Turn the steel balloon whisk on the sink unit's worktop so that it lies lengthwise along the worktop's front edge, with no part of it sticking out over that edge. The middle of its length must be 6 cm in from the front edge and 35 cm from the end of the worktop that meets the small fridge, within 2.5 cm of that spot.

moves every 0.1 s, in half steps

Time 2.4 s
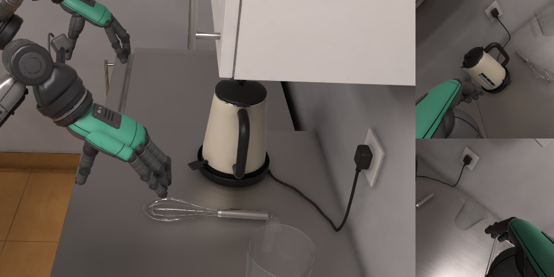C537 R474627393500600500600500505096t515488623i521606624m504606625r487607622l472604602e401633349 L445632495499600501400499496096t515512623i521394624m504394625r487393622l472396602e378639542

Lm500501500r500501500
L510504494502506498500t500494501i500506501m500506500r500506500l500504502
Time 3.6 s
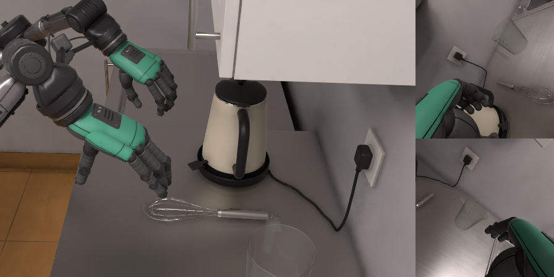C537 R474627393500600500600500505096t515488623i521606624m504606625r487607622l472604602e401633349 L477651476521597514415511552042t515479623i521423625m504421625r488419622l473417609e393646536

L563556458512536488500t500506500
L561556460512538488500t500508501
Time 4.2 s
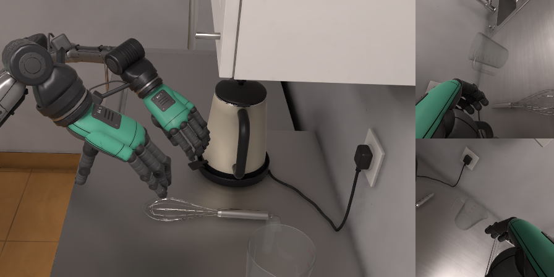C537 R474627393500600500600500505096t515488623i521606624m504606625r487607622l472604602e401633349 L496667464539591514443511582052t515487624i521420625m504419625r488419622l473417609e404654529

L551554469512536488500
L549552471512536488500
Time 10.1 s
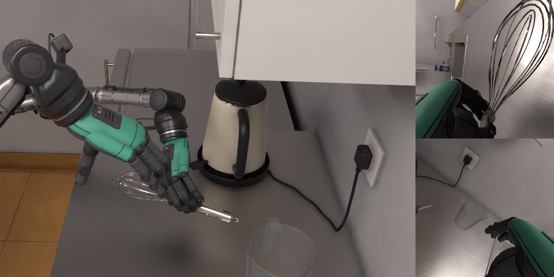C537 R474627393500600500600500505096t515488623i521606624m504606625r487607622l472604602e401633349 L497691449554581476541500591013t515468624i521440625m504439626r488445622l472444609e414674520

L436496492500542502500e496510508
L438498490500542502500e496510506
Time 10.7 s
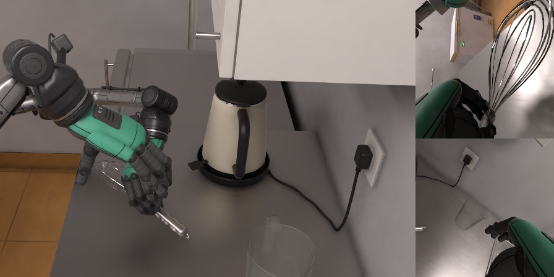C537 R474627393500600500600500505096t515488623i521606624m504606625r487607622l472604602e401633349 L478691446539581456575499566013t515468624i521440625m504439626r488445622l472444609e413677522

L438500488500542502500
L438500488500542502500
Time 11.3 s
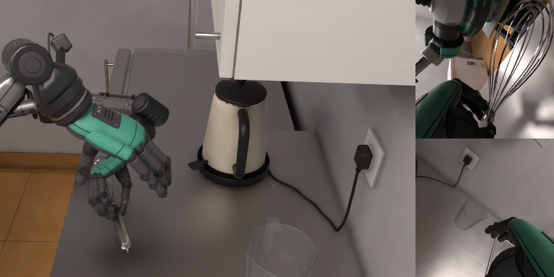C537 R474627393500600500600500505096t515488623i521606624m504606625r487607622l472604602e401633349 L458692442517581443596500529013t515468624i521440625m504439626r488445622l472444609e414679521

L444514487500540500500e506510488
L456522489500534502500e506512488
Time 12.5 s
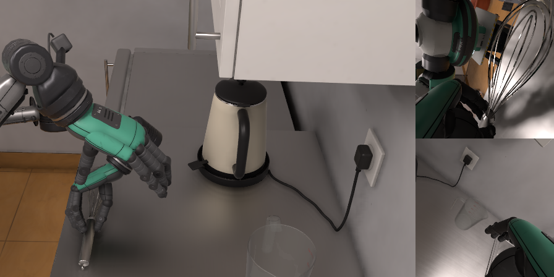C537 R474627393500600500600500505096t515488623i521606624m504606625r487607622l472604602e401633349 L448700440500581441600500500013t514469624i521441625m504439626r488445622l472444609e415683518

Lt500501500i500499500m500499500
L500498500t500501500i500498500m500499500r500498500l500498500
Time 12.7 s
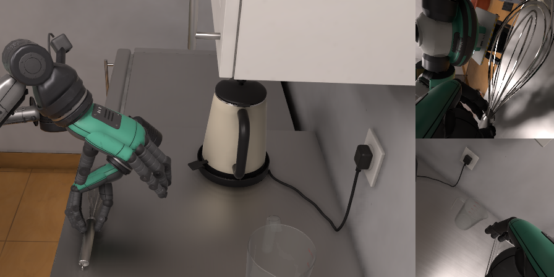C537 R474627393500600500600500505096t515488623i521606624m504606625r487607622l472604602e401633349 L448701440500581441600500500015t514470624i521440625m504439626r488445622l472444609e415683518

L500496500t500502500i500498500m500498500r500497500l500497500
L500490500t500502500i500497500m500498500r500496500l500496500
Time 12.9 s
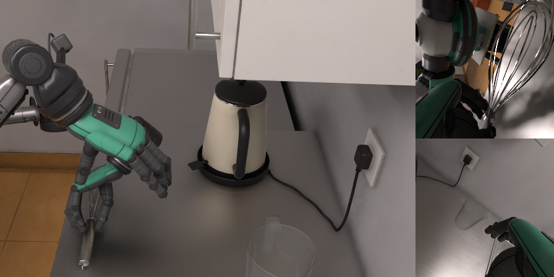C537 R474627393500600500600500505096t515488623i521606624m504606625r487607622l472604602e401633349 L448700440500581441600500500017t514471624i521439625m504437626r488444622l472442609e415683518

L500480500t500505500i500494500m500494500r500493500l500493500
L500466500t501509500i500489500m500490500r500484500l500488500
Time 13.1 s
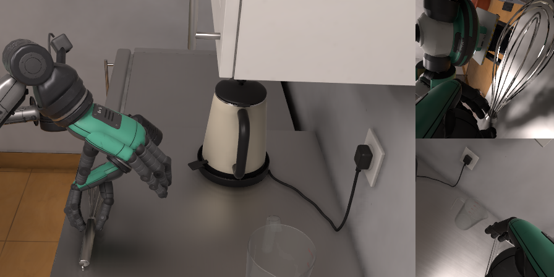C537 R474627393500600500600500505096t515488623i521606624m504606625r487607622l472604602e401633349 L448699440500581441600500500021t514472624i521436625m504435626r488441622l472439609e415683518

L502444502t501513500i500485500m500486499r500480500l500482500
L508424508t501516500i500483500m500484499l499481500e506458486
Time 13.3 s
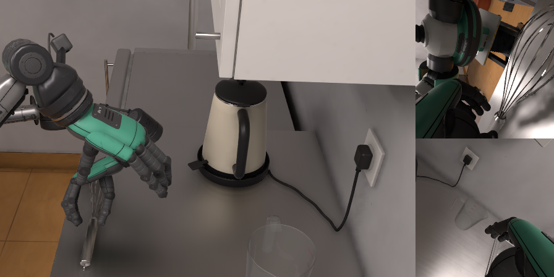C537 R474627393500600500600500505096t515488623i521606624m504606625r487607622l472604602e401633349 L448694440500581441600500500036t515479625i521428625m504427626r488429622l472429610e416681517

L521414521t500517500i500483500m500483500r500485500l500479499e504450484
L529416535t500518500i500483500m500482500r500483500l501482497e503448480
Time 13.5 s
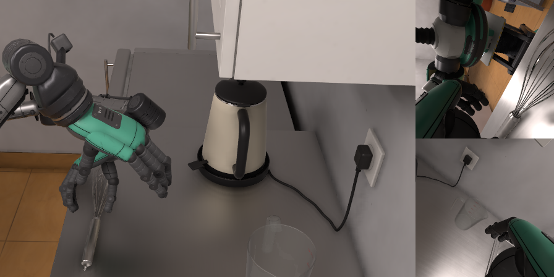C537 R474627393500600500600500505096t515488623i521606624m504606625r487607622l472604602e401633349 L450685442500581441600500500058t515490625i521417625m504417625r488420622l471415610e416675515

L535434541t500518500i500483500m500482500r500480500l501484495e498434486
L533454537t500517499i500483499m500483500r500482500l501489495e490418492
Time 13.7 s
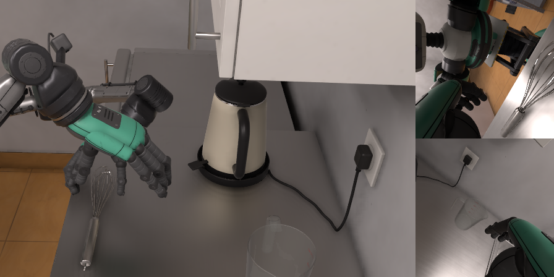C537 R474627393500600500600500505096t515488623i521606624m504606625r487607622l472604602e401633349 L453678446500581441600500500081t515502625i521405626m504405626r488407622l472404607e416669513

L523476525l500492496e486434498
Lr500492499l500494497e492470500
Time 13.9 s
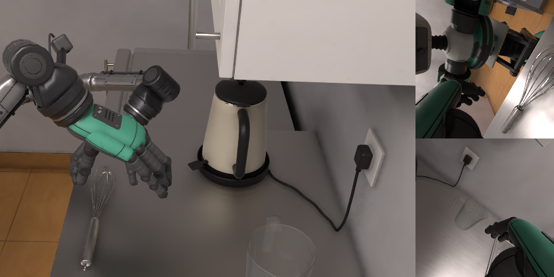C537 R474627393500600500600500505096t515488623i521606624m504606625r487607622l472604602e401633349 L456675449500581441600500500096t515510624i521395624m504395626r487397622l472399604e415662513

hold
L500500500t500501500
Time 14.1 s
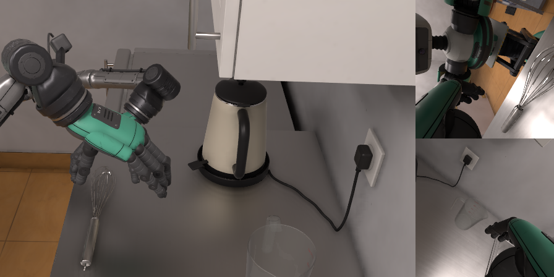C537 R474627393500600500600500505096t515488623i521606624m504606625r487607622l472604602e401633349 L456675449500581441600500500096t515512623i521394624m504394626r487394622l472396603e415661513

hold
hold
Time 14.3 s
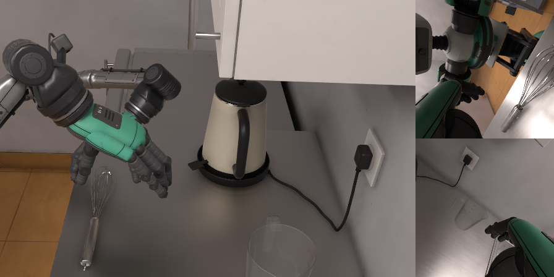C537 R474627393500600500600500505096t515488623i521606624m504606625r487607622l472604602e401633349 L456675449500581441600500500096t515512623i521394624m504394626r487393621l472396603e415661513

L498500500
hold
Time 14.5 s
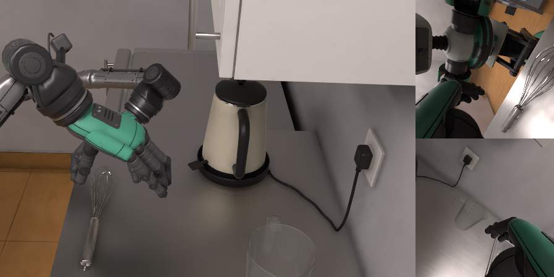C537 R474627393500600500600500505096t515488623i521606624m504606625r487607622l472604602e401633349 L456675449500581441600500500096t515512623i521394624m504394626r487393621l472396603e415661513

hold
hold
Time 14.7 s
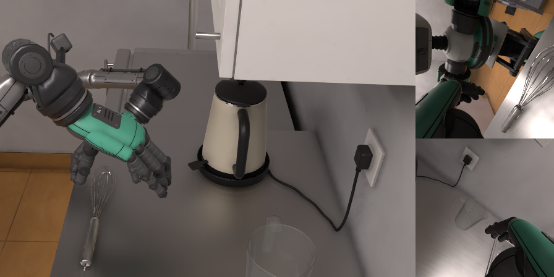C537 R474627393500600500600500505096t515488623i521606624m504606625r487607622l472604602e401633349 L456675449500581441600500500096t515512623i521394624m504394626r487393621l472396603e415661513

hold
hold
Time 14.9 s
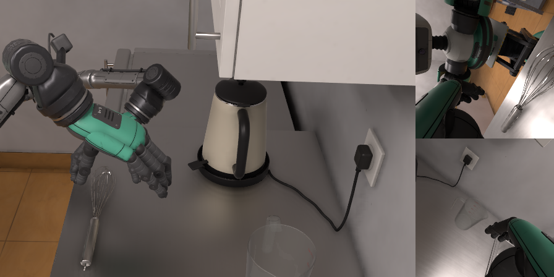C537 R474627393500600500600500505096t515488623i521606624m504606625r487607622l472604602e401633349 L456675449500581441600500500096t515512623i521394624m504394626r487393621l472396603e415661513

hold
hold
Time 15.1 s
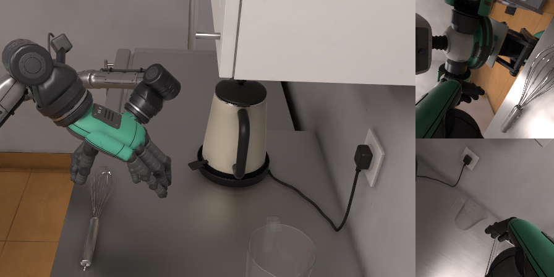C537 R474627393500600500600500505096t515488623i521606624m504606625r487607622l472604602e401633349 L456675449500581441600500500096t515512623i521394624m504394626r487393621l472396603e415661513

done
